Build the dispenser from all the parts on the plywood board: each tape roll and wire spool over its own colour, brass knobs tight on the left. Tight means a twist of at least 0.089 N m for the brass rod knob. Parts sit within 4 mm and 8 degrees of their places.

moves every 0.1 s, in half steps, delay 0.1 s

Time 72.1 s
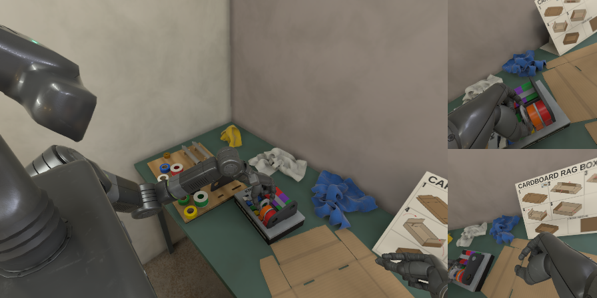C537 R593632322447562558584526548004t515533624i516560625m506544574r490540566l479539560e553623222 L535658386513597477413500450024t515481624i515428626m506456567r490459560l479460554e436643376

L498512500
L498510500
hold
hold
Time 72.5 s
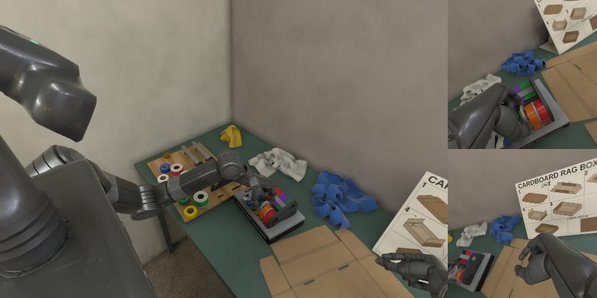C537 R593632322447562558584526548004t515533624i516560625m506544574r490540566l479539560e553623222 L536661386513597478413500450024t515481624i515428626m506456567r490459560l479460554e435643376

L496498500
hold
hold
L498500500t500497500i501503500
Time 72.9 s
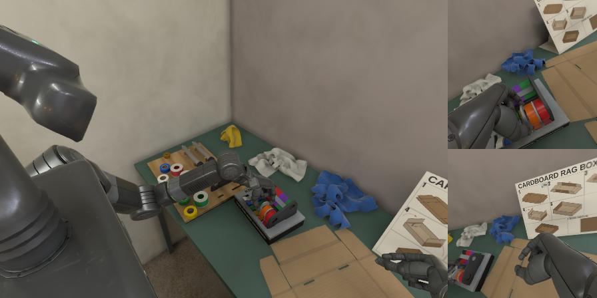C537 R593632322447562558584526548004t515533624i516560625m506544574r490540566l479539560e553623222 L535661386513597478413500450024t515481624i515428626m506456567r490459560l479460554e435643376

L498504500t500501500i500501500
L498506500i500499500
Lt500502500i500498500
Lt500502500i500498500
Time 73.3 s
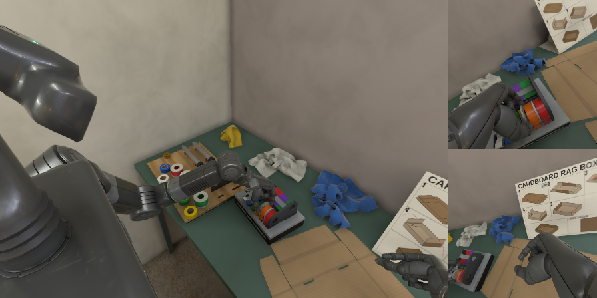C537 R593632322447562558584526548004t515533624i516560625m506544574r490540566l479539560e553623222 L536662386513597478413500450026t515482624i515426626m506456567r490459560l479460554e435643375

L496494500t500503500i500497500
L494474504t500508500i500491500m500500503r500500502l500500502
L488452512504500502500t500506500m500500505l500502503
L466438534514500508500m500500505l500501504
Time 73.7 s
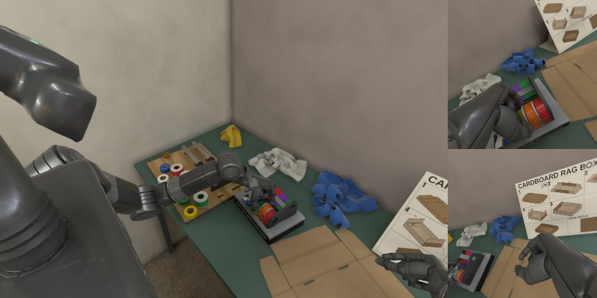C537 R593632322447562558584526548004t515533624i516560625m506544574r490540566l479539560e553623222 L535659386513597478413500450034t515487624i515420626m506457569r490459561l479460555e436642377

L434440550524500514500m500500504r500500502l500501503
L396458548534502518500
L368480532542502522500r500500502
L354502514546502526500m500500501r500500502
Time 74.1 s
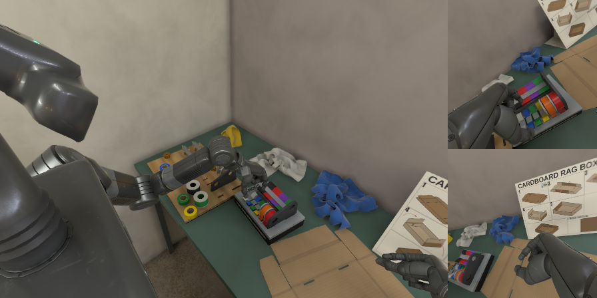C537 R594632322447562558584526548004t515533624i516560625m506544574r490540566l479539560e553623222 L521650395503600495413501451038t515490624i515417626m506457574r490459564l478461559e425638385

L354516504550502528500
L358536492552502532500r500500502
L364552482556502534500
L376566472556502532500
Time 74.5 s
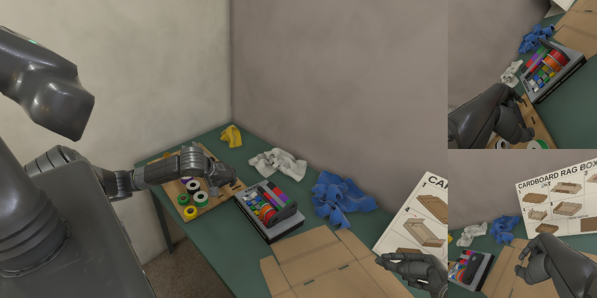C537 R593632322447562558584526548004t515533624i516560625m506544574r490540566l479539560e553623222 L492654397485594529412501452038t515490624i515417626m506457574r490459566l478461559e403634386

L390570468552502530500
L416562472542502524500
L442546478530500518500
L466528488518500510500
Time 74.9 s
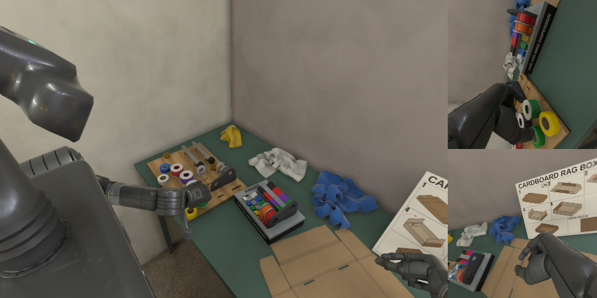C537 R593632322447562558584526548004t515533624i516560625m506544574r490540566l479539560e553623222 L472665392470576558411501453038t515490624i515417626m506457574r490459566l478461559e390634380

L484514494510500506500
L494506498
L498502500
hold
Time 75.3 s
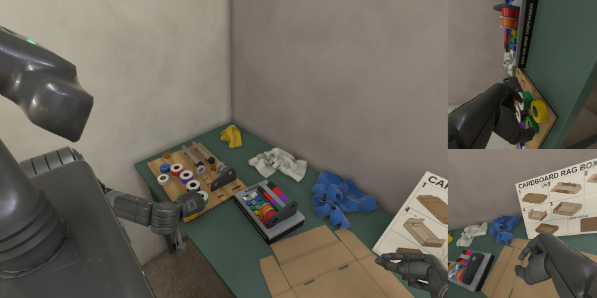C537 R593632322447562558584526548004t515533624i516560625m506544574r490540566l479539560e553623222 L468668391467571563411500453038t515490624i515417626m506457574r490459566l478461559e389634379

hold
hold
hold
hold
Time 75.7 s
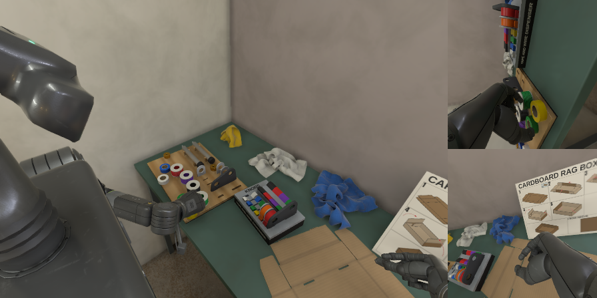C537 R593632322447562558584526548004t515533624i516560625m506544574r490540566l479539560e553623222 L468668391467571563412500453038t515490624i515417626m506457574r490459566l478461559e389634379

L502500500
hold
hold
hold
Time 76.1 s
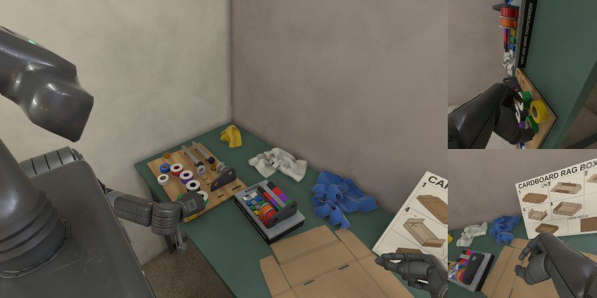C537 R593632322447562558584526548004t515533624i516560625m506544574r490540566l479539560e553623222 L468668391467571563412500453038t515490624i515417626m506457574r490459566l478461559e389634378

hold
L500514502
L500530502
L500540500
